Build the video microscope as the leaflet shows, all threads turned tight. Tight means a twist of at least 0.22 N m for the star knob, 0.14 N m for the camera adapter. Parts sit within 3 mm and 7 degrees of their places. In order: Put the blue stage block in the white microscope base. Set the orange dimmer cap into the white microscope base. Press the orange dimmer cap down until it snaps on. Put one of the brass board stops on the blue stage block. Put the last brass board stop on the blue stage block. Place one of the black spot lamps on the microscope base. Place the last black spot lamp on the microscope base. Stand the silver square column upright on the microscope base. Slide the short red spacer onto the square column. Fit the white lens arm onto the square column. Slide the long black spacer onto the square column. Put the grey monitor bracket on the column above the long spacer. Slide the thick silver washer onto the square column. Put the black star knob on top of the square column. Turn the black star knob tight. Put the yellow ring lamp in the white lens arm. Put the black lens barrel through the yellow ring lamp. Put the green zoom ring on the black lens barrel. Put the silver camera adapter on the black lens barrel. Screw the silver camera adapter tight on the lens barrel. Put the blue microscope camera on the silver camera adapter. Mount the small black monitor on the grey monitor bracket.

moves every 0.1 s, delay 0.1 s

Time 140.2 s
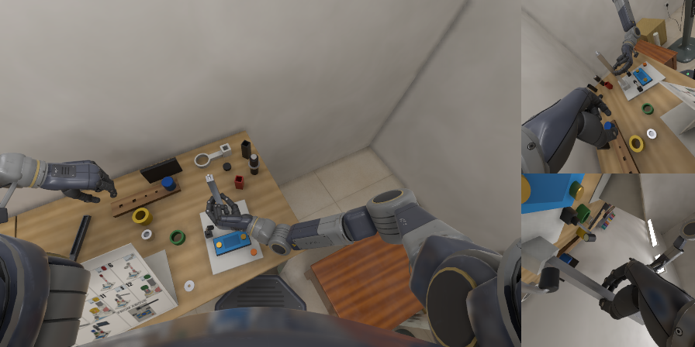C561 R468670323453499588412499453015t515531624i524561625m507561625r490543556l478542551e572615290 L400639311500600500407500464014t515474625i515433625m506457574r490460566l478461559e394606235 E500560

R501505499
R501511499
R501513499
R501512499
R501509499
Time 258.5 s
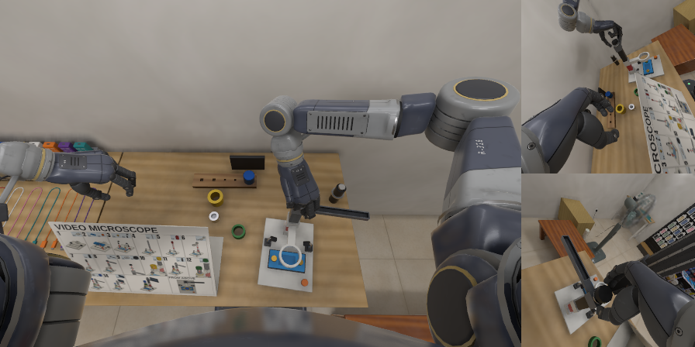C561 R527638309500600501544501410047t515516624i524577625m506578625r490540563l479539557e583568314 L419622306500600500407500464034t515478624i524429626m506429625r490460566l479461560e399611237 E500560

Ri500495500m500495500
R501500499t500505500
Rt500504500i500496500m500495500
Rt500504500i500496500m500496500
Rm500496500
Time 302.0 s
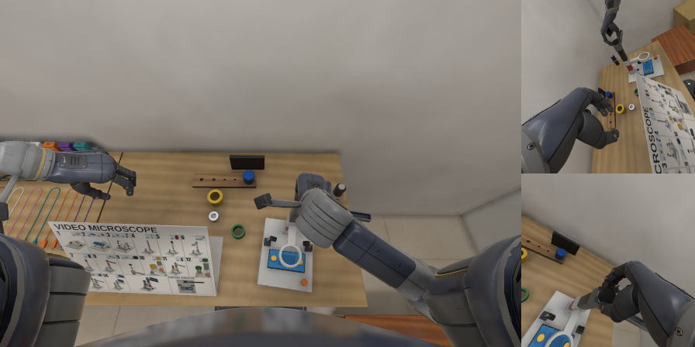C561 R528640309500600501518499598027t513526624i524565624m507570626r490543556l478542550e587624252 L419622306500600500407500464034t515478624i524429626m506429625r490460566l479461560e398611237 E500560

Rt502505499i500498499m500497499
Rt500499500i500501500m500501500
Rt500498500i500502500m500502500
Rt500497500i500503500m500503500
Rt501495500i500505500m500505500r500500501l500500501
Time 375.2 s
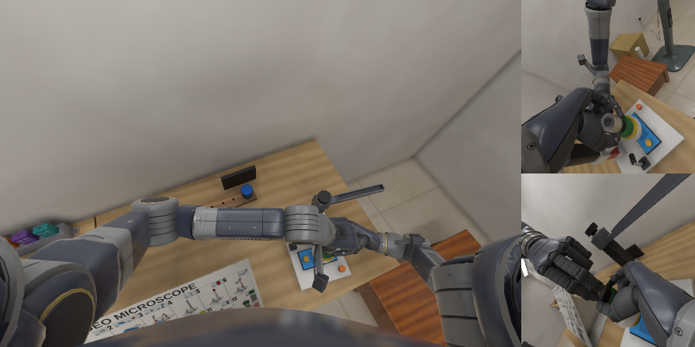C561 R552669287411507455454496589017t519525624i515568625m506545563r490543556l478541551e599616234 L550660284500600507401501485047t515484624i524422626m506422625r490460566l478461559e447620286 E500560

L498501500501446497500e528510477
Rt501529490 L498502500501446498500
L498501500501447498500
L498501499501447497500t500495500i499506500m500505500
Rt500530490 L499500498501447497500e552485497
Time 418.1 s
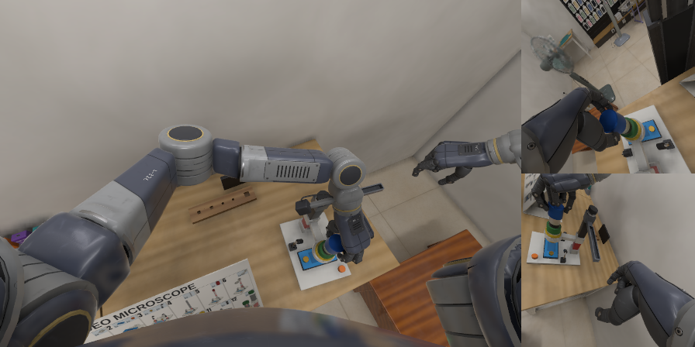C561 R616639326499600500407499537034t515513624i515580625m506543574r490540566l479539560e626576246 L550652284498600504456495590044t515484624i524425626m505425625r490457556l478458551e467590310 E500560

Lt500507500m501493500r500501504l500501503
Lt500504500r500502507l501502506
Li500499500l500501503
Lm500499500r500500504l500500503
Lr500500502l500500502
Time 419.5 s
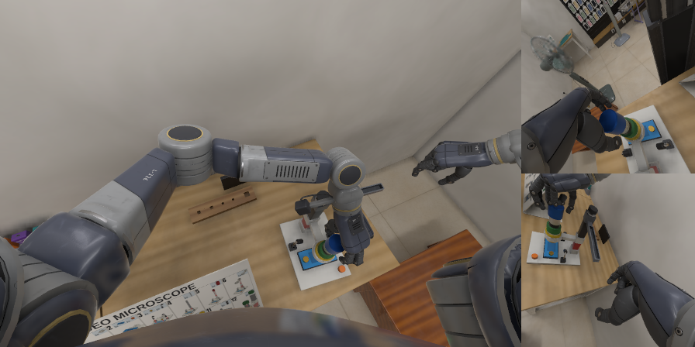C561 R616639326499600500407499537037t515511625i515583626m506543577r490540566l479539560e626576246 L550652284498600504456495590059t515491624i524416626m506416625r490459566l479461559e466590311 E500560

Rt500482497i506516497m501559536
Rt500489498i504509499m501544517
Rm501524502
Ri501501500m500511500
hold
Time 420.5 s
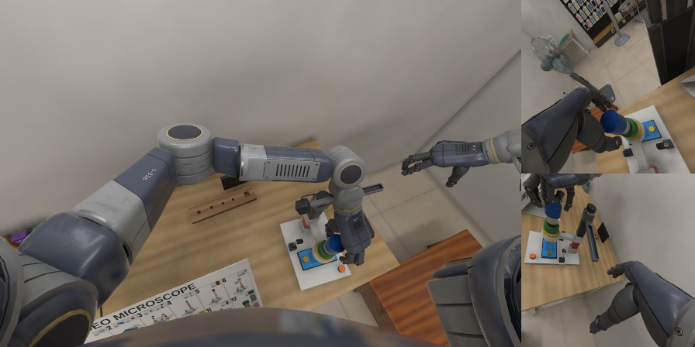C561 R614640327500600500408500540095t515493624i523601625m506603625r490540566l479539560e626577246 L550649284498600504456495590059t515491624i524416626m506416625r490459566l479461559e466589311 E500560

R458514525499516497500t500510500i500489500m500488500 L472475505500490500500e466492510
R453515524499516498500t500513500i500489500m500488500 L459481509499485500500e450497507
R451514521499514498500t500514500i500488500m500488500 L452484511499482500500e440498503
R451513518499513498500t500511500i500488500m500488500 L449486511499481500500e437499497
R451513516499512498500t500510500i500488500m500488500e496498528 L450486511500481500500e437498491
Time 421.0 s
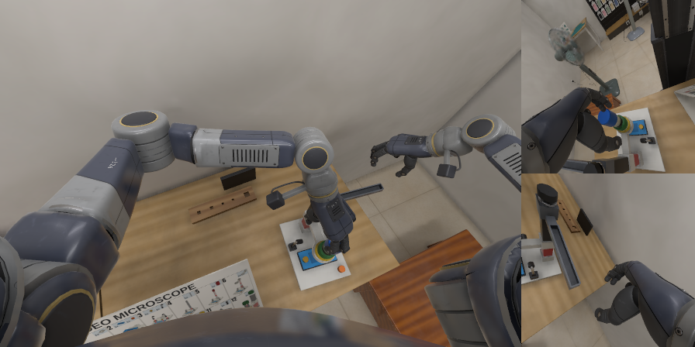C561 R593648340504600496422506563053t515514625i523581626m506583625r490540566l479539560e625579253 L534637288498600503438496578059t515491624i524416626m506416625r490459566l479461559e445585315 E500560

R451513514500510499500t500509500i501493500m501488500e494498531 L450486511500481500500e438497484
R450513512500508499500t500506499i500496499m500497499r500500499l500500499e491499533 L450487511499481500500e439496478
R449512510500507499500t500501500i500497500m500498500r500500499e488502535 L450487511499481500500e441496472
R448511509499507500500t500505499i500496500m500497500e485505536 L449486511500481500500e444495465
R448511508499506500500t501515496i499492498m500491498r500500498l501501498e481509535 L449486511500481500500e447494459
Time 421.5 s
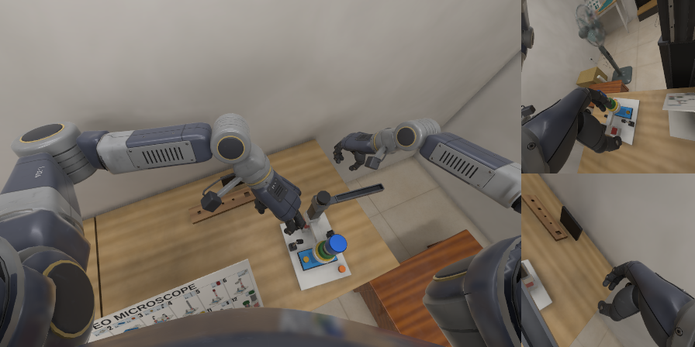C561 R569655347506600494434509574029t515526624i524570625m506570625r490540566l478539559e621578270 L510631294498600502416497554059t515491624i524416626m506416625r490459566l479461559e411584304 E500560

R448512507500506499500t500502500i500499500m500499500r500500501l501500500e477513533 L449486511499481500500e452493455
R449512506500506499500t500495501m500501501r500500501e474516532 L449486511499481500500e458493450
R449512507500506500500e470518530 L450486512500481500500e464493447
R449511507500506500500l500500501e466519529 L450487512500481500500e470492446
R450511507499505500500e463519528 L450487511500481500500
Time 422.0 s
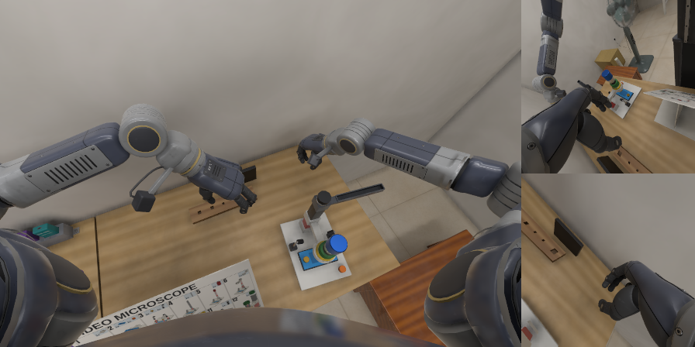C561 R538663352506599491443511582025t515528624i523567625m506567625r490540566l479539559e609585288 L480622301499600500401499517059t515491624i524416626m506416625r490459566l479461559e386580278 E500560

R450512507499505500500e460517526 L451486511500481500500
R449512507500506500500e457514524 L451486511500481500500
R449512507500506499500e453512523 L451486512500481500500
R450512507500505499500e452510520 L453487511500482500500
R450511508500505500500e450507518 L462489509500485500500
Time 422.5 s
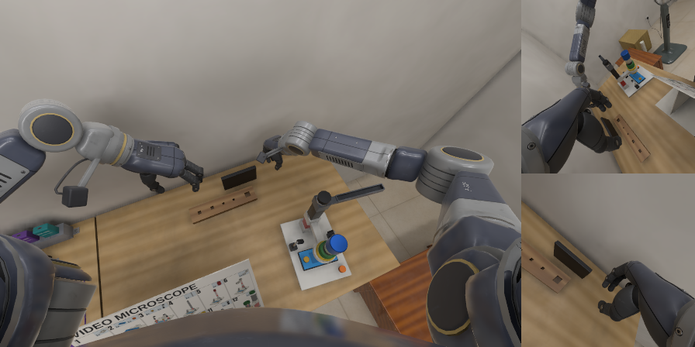C561 R510670357506599489452513587026t515526624i523567625m506567626r490540566l479539560e586594302 L453615308500600500402500480059t515491624i524416626m506416625r490459566l479461559e377577249 E500560

R450511507500505500500e447504515 L472492506500489500500
R451513507500505500500e444503511 L486495503500494501500
R455515506500505500500e445502505
R471519502e460504499
R488521499
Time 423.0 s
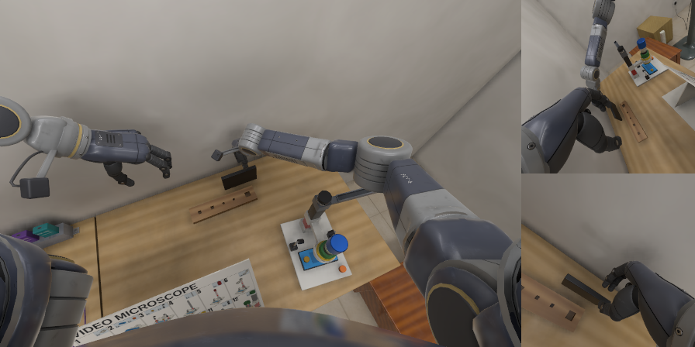C561 R484677361506599486461515591026t515526624i523567625m506567626r490540566l479539560e558596309 L440611311500600500407500464059t515491624i524416626m506416625r490459566l479461559e377575239 E500560

R499514498
L503499498500500500500
hold
L501500499
hold
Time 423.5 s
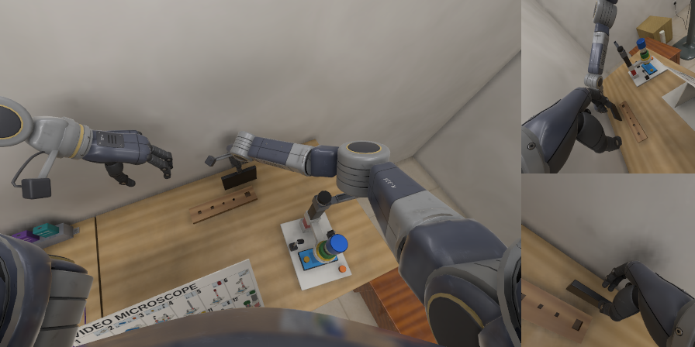C561 R480683361506599487461514591026t515526624i523567625m506567626r490540566l479539560e552598308 L441611311500600500407500464059t515491624i524416626m506416625r490459566l479461559e377575240 E500560

hold
hold
R502499499 L503500499
R503499499
hold
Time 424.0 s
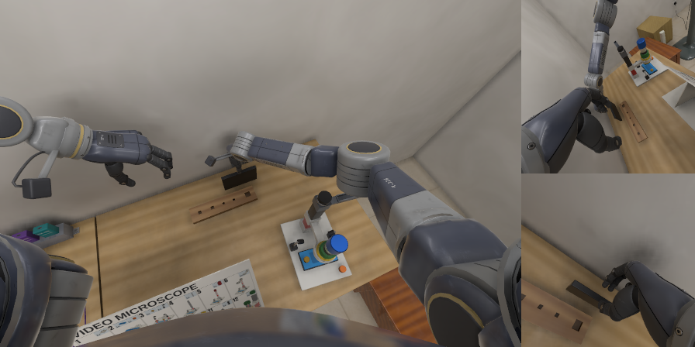C561 R480683361506599487461514591026t515526624i523567625m506567626r490540566l479539560e552598308 L441612311500600500407500464059t515491624i524416626m506416625r490459566l479461559e377575240 E500560

hold
hold
R501505497500501500500
R501511496
R501516496
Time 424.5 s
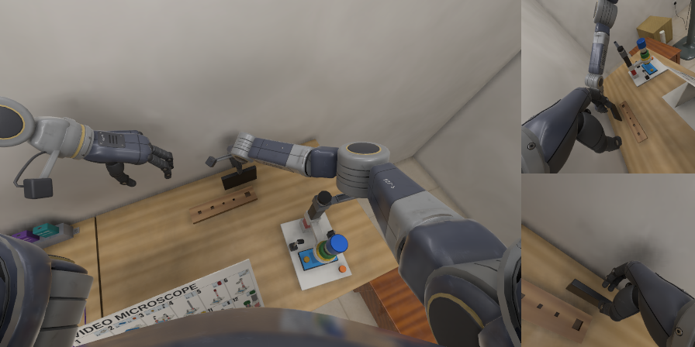C561 R481684361506599487462514591026t515526624i523567625m506567626r490540566l479539560e552599308 L441612311500600500407500464059t515491624i524416626m506416625r490459566l479461559e377575240 E500560

R502518497t500504500i500496500m500495500
R502515497t500505500i500495500
R502510497500500501500i500495500m500495500
R501505498t499500500i500499500m500499500
Rt500505499i500497499m500496499r500500499l500500499
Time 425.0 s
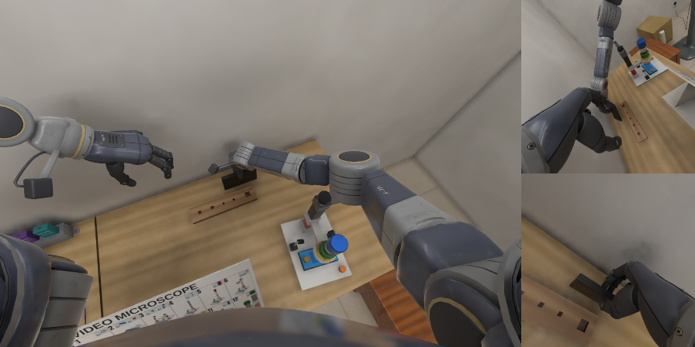C561 R481693360505599487462514591016t515531624i524562625m506562626r490540566l479539560e548602305 L441612311500600500407500464059t515491624i524416626m506416625r490459566l479461559e377575240 E500560

Rt500502500i500499500m500499500r499500500l500501500
Rt500503499i500498499m500497499r500500499l500500499
Rt501509497i499495498m500494497r500500498l500500498
Rt502517494i499491497m499491496r500500497
Rt502518494m499491496r500500497l501501497
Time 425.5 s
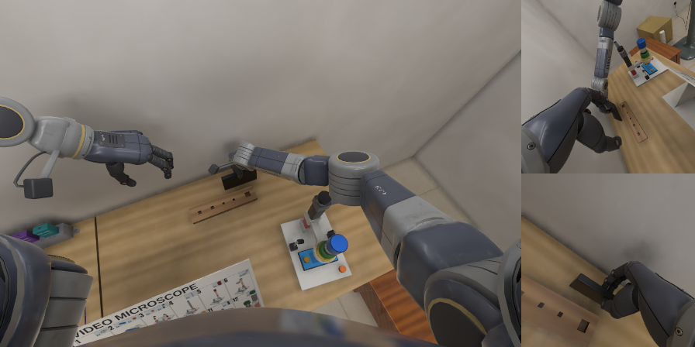C561 R481693360505599487462514591012t515533623i523560624m506560625r490540565l478539558e548602305 L441612311500600500407500464059t515491624i524416626m506416625r490459566l479461559e377575240 E500560

Ri499491497r500500497
Rm500491496r500500497l501501498
Rt501517494i498491497r500500497l500500498
Rl500500498
Rr500501497l500500498
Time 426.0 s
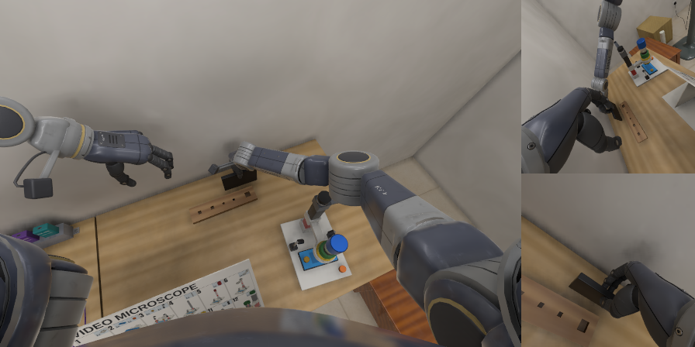C561 R481693360505599487462514591010t515535623i524559624m506559625r490540560l479540554e548602305 L441612311500600500407500464059t515491624i524416626m506416625r490459566l479461559e377575240 E500560

R501497498
R501487498r500501498l500501498
R503475499500499500500e514490508
R508469497500492500500e524488510
R514470494500485500500r500501499l500501499e532489507
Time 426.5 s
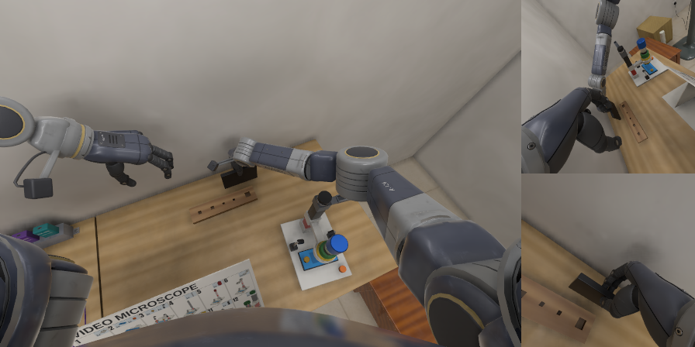C561 R481688360505599487461514591010t515535623i523559625m506559625r490541557l478541552e552600306 L441612311500600500407500464059t515491624i524416626m506416625r490459566l479461559e377575240 E500560

R522472492500476500500e538490504
R528474491500469500500e541488501
R530475490500466500500r499501499e539488499
R530475489499466500500e534488498
R530475489499465500500e529490496
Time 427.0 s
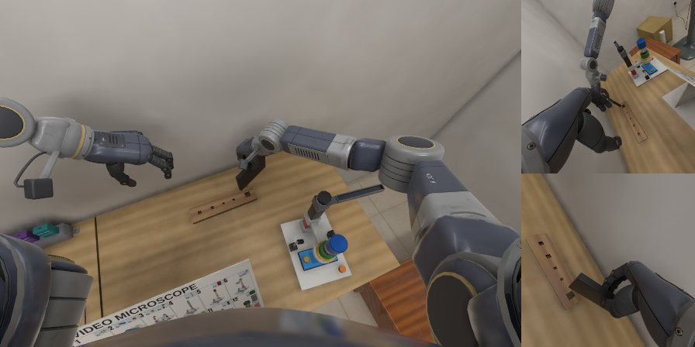C561 R494672355512599492421514559010t515535623i523559625m506559625r490542556l478542551e572594308 L441612311500600500407500464059t515491624i524416626m506416625r490459566l479461559e377575240 E500560

R530475489500465500500e525491495
R530475489500466500500e521492495
R530475490499466500500e516492497
R530475490499465500500e511491499
R530475490499465500500e509489500
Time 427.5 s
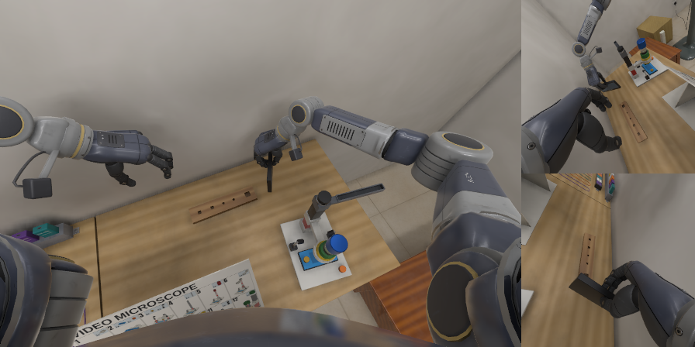C561 R509660351515599500401515506009t515535623i523559625m506559625r489543556l478542551e586589305 L441612311500600500407500464059t515491624i524416626m506416625r490459566l479461559e377575240 E500560

R530475489499466500500e507487502
R530475489499466500500e506486503
R531475490499465500500e505485504
R531475490499465500500e504484504
R531475489500466500500e505482504
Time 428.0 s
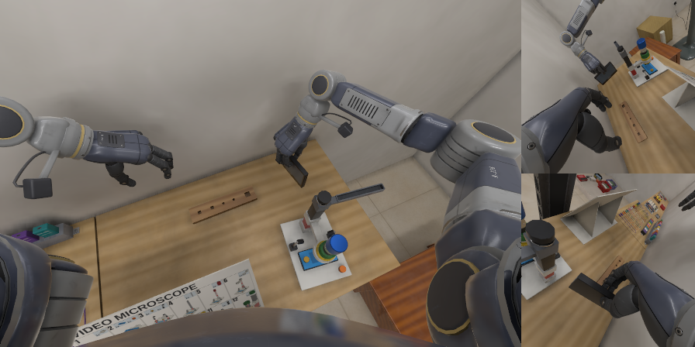C561 R527646345511599509422515439009t515535623i523559625m506559625r489543556l478542551e592582305 L441612311500600500407500464059t515491624i524416626m506416625r490459566l479461559e377575240 E500560

R532475489500466499500e506480503
R533475487499466499500e508482500
R535474485499466499500e511482497
R538474482500466500500e517478493
R541474479500467500500e521467490
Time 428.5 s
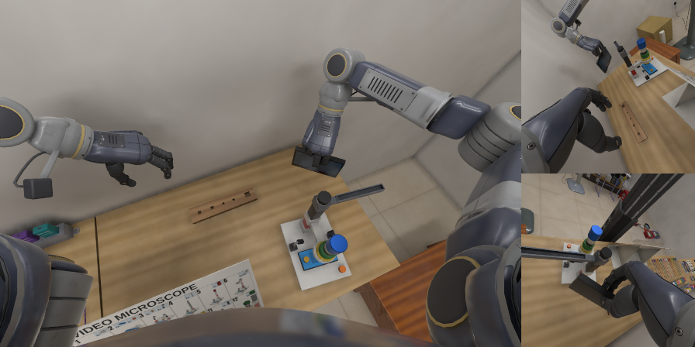C561 R545633339504599515474515405009t515535623i523559625m506559625r489543556l478542551e598572305 L441612311500600500407500464059t515491624i524416626m506416625r490459566l479461559e377575239 E500560

R542476474499472499500e523458486
R541478471499477499500e524454480 Le500501502
R540481468499481499500e524460474
R537484469499485499500e523474471
R528494476499490500500e517488476
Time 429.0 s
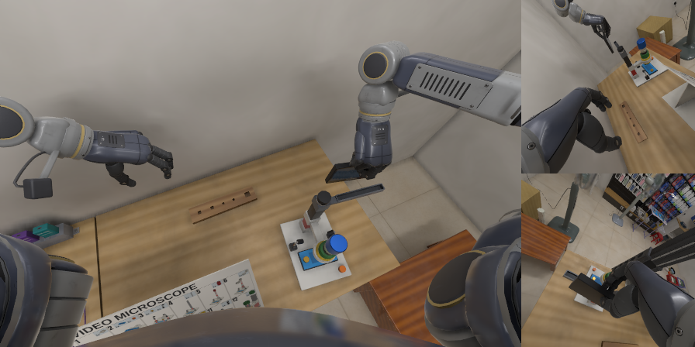C561 R567621324498599514519515403009t515535623i523559625m506559625r489543556l478542551e611552294 L441612311500600500407500464059t515491624i524416626m506416625r490459566l479461559e377576240 E500560

R518504484500494500500
R508512492
R502515498500499499500
R500510500
hold
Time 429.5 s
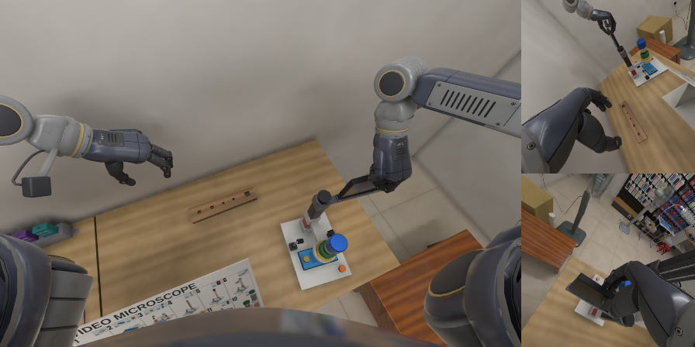C561 R573624319497599514527514405009t515535623i523559625m506559625r489543556l478542551e616550287 L440611311500600500407500464059t515491624i524416626m506416625r490459566l479461559e376575240 E500560

R500499498
hold
hold
hold
R499498495506501499500
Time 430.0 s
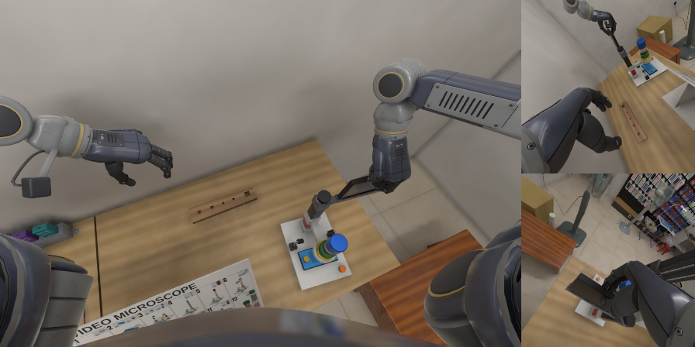C561 R573625319497599514528514405009t515535623i523559625m506559625r489543556l478542551e616550287 L441611311500600500407500464059t515491624i524416626m506416625r490459566l479461559e376575240 E500560

R498497490513501497500
R500499486517501497500 L500499498
R501502485518501498500e511493478
R500505489513500498500e508496486
R500506493507500499500e503500494
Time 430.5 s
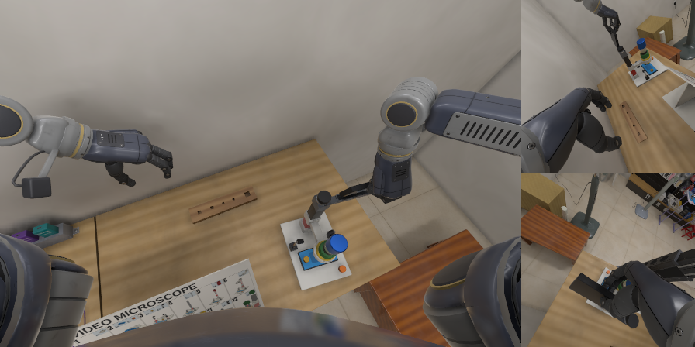C561 R573626314502592539527537411009t515535623i523559625m506559625r489543556l478542551e621548279 L441611311500600500407500464059t515491624i524416626m506416625r490459566l479461559e376576240 E500560

R500505496
R500502498
R500500498497500500500
R500498499495500499500
R499497503491500497500
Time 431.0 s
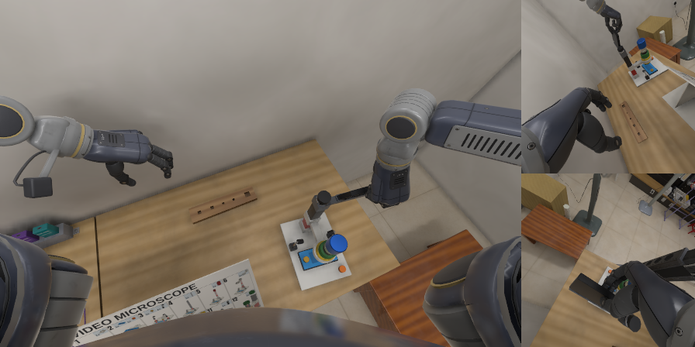C561 R573628313502592539527537411009t515535623i523559625m506559625r489543556l478542551e622549277 L441611311500600500407500464059t515491624i524416626m506416625r490459566l479461559e376575240 E500560

R498498506488501496500
R496499509487501497500
R495499511488501497500
R495501509490501497500
R495502505493500498500
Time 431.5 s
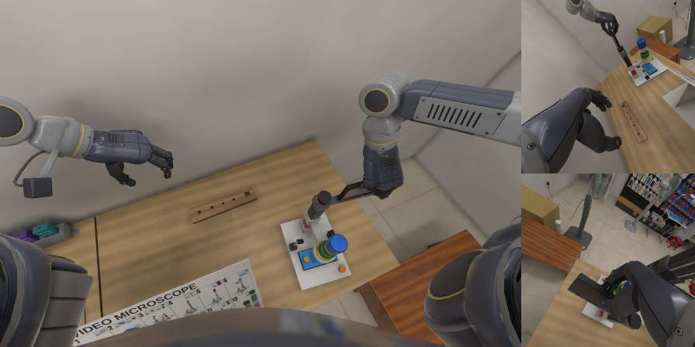C561 R572628317508598519527516405009t515535623i523559625m506559625r489543556l478542551e615550289 L441611311500600500407500464059t515491624i524416626m506416625r490459566l479461559e377575240 E500560

R495501500
R496501498500500501500
R500502499500500504500e503501497
R505504501499500506500e505502494
R508505501498500507500e507505491
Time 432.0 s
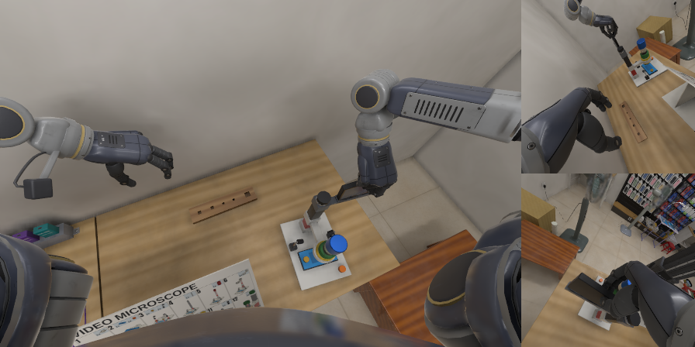C561 R570629318507599514527512405009t515535623i523559625m506559625r489543556l478542551e612553293 L441612311500600500407500464059t515491624i524416626m506416625r490459566l479461559e377576240 E500560

R508505501498500507500e507505491
R504502501499500505500
R501500499
hold
hold
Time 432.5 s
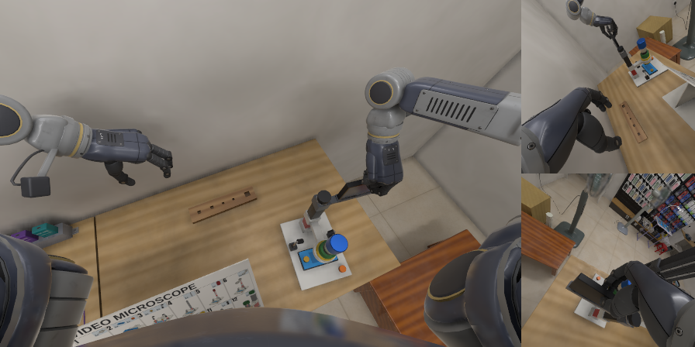C561 R572631319497599511526512404009t515535623i523559625m506559625r489543556l478542551e615553289 L440611311500600500407500464059t515491624i524416626m506416625r490459566l479461559e376575240 E500560

hold
hold
R500500499
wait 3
R500500499t500509497i499495499m500495498
Rt500501500i500499500m500499500
Rt500499500i500501500m500501500
Rt500498500i500503500m500503500
Rt500497500i500504500m500504500
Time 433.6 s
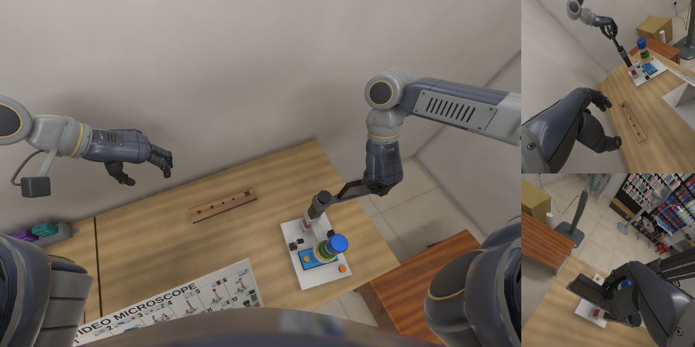C561 R572631319498599511526512404013t515533624i523560625m507560625r489543556l478542551e615553289 L441611311500600500407500464059t515491624i524416626m506416625r490459566l479461559e376575240 E500560

Rt500494500i500506500m500507500r500499502l500499501
Rr500499504l500498504
R500500498r500498507l501498506
Ri500502500l501499504
hold
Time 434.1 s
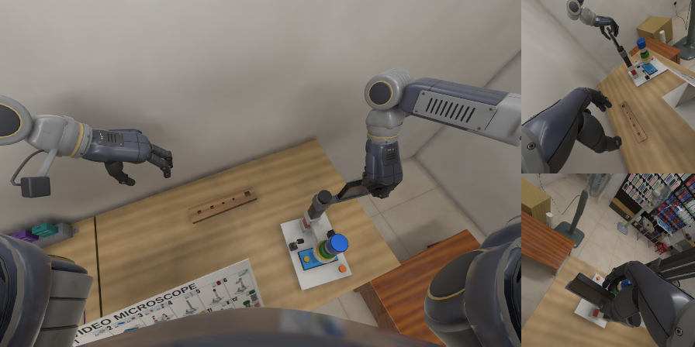C561 R572631319498599511526512404025t515527624i523567625m507568625r490541561l478540556e615553289 L441611311500600500407500464059t515491624i524416626m506416625r490459566l479461559e376575240 E500560

Rt500499501r500500502l500500502
Rr500500502
Rr500500502
Rr500500502l501500501
Rl501500501
hold
Rl500499501
R500494499 Lt500507500i500492500m500492500
R501482497 Lt500516500i500484500m500484500
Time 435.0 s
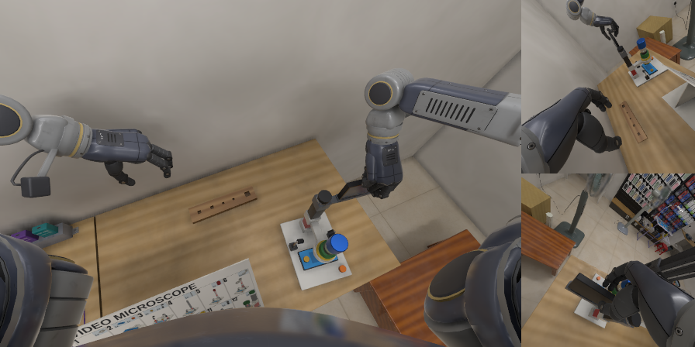C561 R572631319498599511526512404027t515526625i523568625m507568625r490540566l478539559e615553289 L441611311500600500407500464060t515491624i524416626m506416625r490459566l479461559e376575240 E500560

R504475496500504500500 Lt500519499i500482499m500479500
R509475498499512500500 Lt500514498i500489499
R515480500498521500500e507490488 Li500494499
R520487502499528500500e508493486 Li500497499
R522492503499531500500e510500483
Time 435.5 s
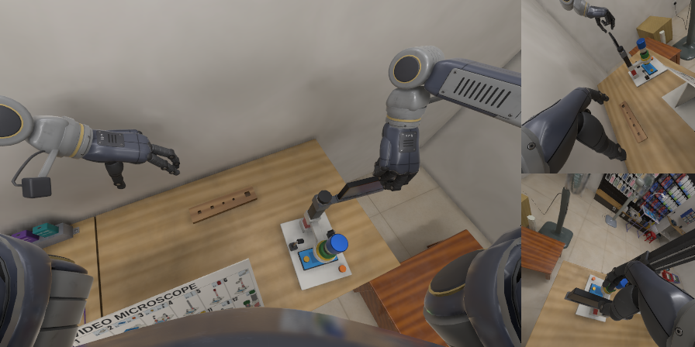C561 R577620319500599510504510401027t515526625i523568625m507568625r490540566l478539560e618549285 L441611311500600500407500464096t515512623i524395625m506394625r490459566l479461559e377576240 E500560

R522493503498531501500e510503482
R522494503498531501500e509501482
R522497503499532500500e508502483
R522500502499532500500e508504482
R521503502499531501500e508505480
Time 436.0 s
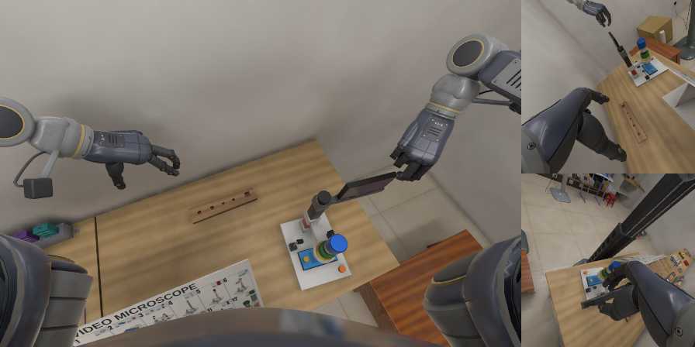C561 R589618321505600506446507416027t515526625i523568625m507568625r490540566l478539560e623549275 L440612311500600500407500464096t515512623i523398626m506393625r490459566l479461559e376575240 E500560

R522506503499531501500e507506481
R522510504500532501500e507511480
R522514503500532502500e506512481
R522517503500531502500
R522519503500531501500
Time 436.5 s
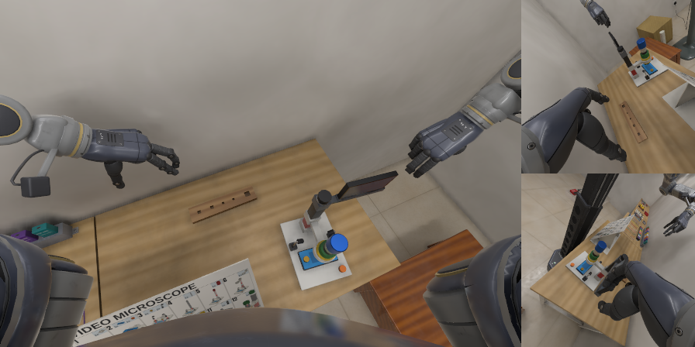C561 R601622323503600501408504461027t515526625i523568625m507568625r490540566l478539560e627552264 L440610311500600500407500464096t515512623i523398626m506393625r490459566l479461559e376574240 E500560

R522522503500531501500e503515480
R522524502500531502500t500493500i500507500m500507500e502515479
R521525502501531501500t500484500i500516500m500516500e502515481
R519523502501528501500t500477499i500522500m500522500e501515481
R515516502501522501500t500474500i500525500m500525500e500512484
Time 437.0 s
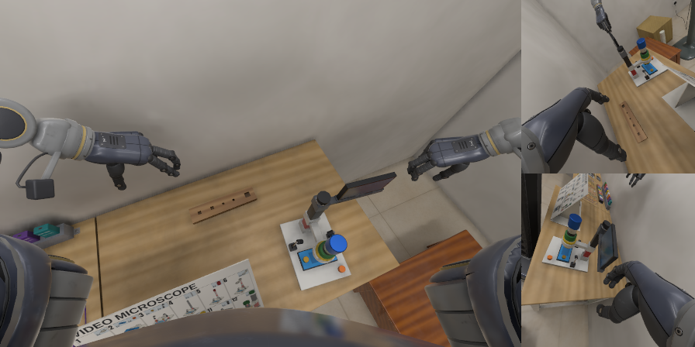C561 R613636325501600499402501519049t515515625i523579625m507579625r490540566l478539560e628562253 L440612311500600500407500464096t515512623i523398626m506393625r490459566l479461559e376575240 E500560

R509510501501514500500t500477499i500520500m500523500e500507492
R503505500501506500500t500485498
Ri500506499
hold
hold
hold
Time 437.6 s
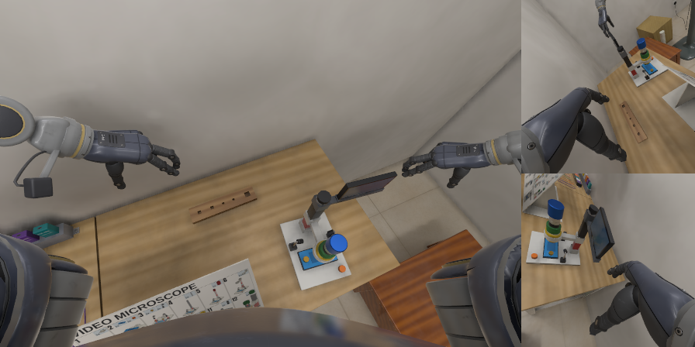C561 R617640326500600500407500536096t515488623i524604625m507606626r490540566l478539560e628566248 L440612311500600500407500464096t515512623i523398626m506393625r490459566l479461559e376575240 E500560

hold
L499499498
hold
hold
hold
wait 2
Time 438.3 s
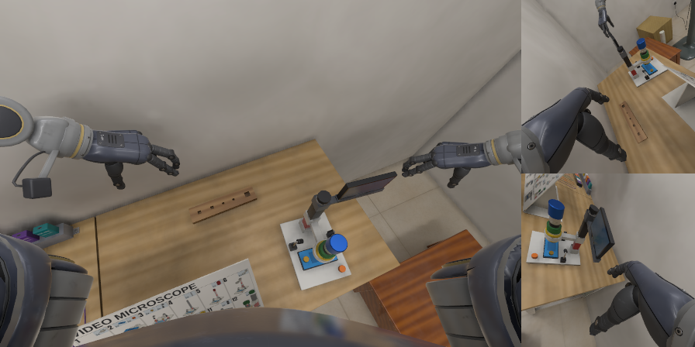C561 R617640326500600501407500536096t515488623i524604625m507606626r490540566l478539560e628566248 L440611311500600500407500464096t515512623i523398626m506393625r490459566l479461559e376575240 E500560

hold
hold
hold
hold
